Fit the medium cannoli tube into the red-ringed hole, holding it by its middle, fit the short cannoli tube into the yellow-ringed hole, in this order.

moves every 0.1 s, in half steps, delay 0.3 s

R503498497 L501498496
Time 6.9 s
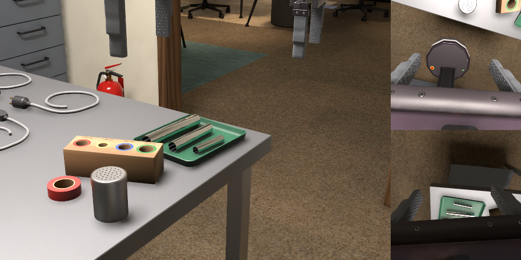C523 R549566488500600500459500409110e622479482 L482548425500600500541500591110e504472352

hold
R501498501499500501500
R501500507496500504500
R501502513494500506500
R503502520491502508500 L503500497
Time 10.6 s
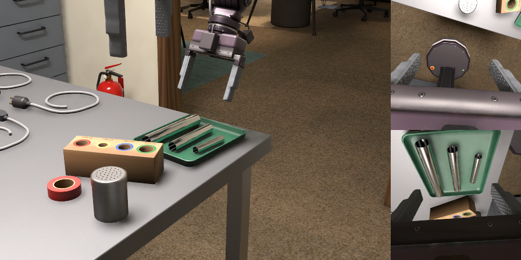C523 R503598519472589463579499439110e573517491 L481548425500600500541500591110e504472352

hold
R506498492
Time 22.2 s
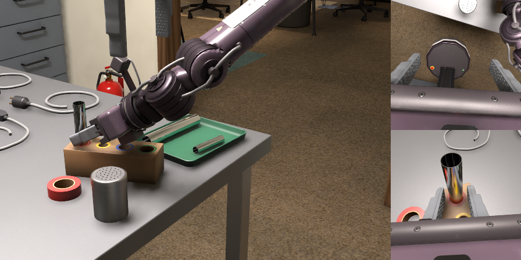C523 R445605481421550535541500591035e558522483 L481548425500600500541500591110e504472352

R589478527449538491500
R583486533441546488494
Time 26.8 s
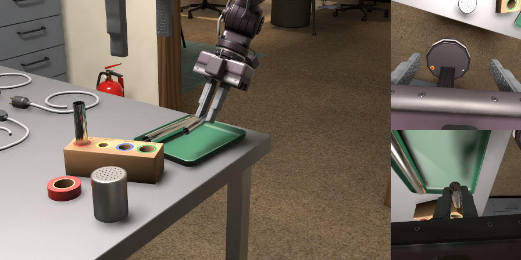C523 R501605503464587466582512445015e593522495 L482548425500600500541500591110e503472352

R431464464555450505500
R428466461555450505500
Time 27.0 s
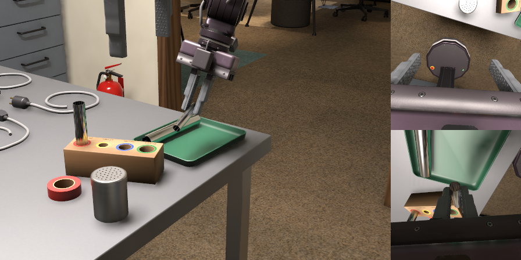C523 R494600500469593479591523465015e588518495 L481548425500600500541500591110e503472352

R427472460557450503500e428470470
R428476461558448505500e431472467
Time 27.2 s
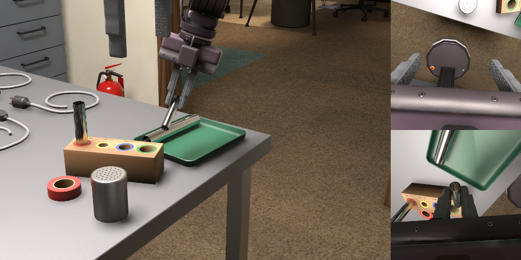C523 R487595496470595493595529489015e582514493 L481548425500600500541500591110e503472352

R429482463558448505500e434480464
R434488464558448505500e439488464
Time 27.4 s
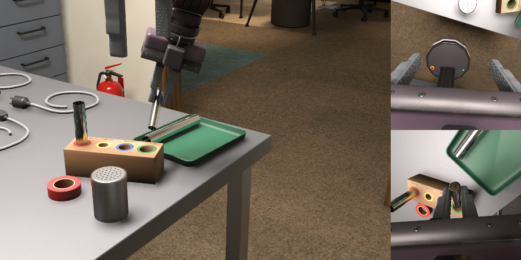C523 R478592492469595508594530514015e575511491 L482548425500600500541500591110e503472352

R442494467555450505500e448494467
R451500470549456504500e456498470
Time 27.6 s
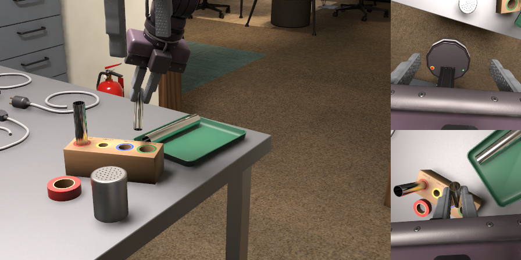C523 R470590488465591522588525540015e567508487 L481548425500600500541500591110e504472352

R461512477535468504500e463504474
R472520483520482503500
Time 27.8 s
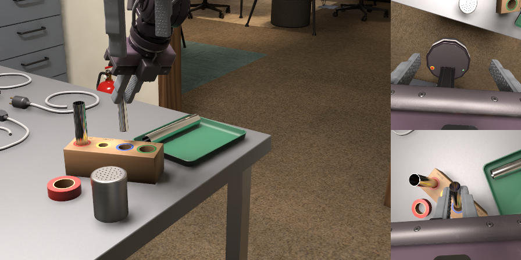C523 R463589485458584534578515561015e561506484 L481548425500600500541500591110e504472352

R486514489507492501500
hold
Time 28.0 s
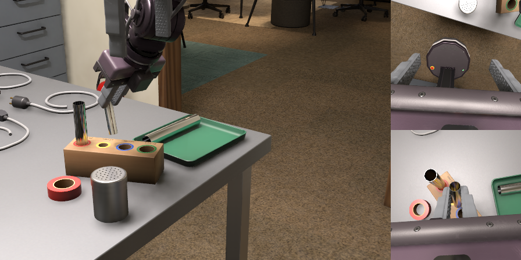C523 R457590482451577541567504574015e556505480 L481548425500600500541500591110e504472352

R501496499
hold
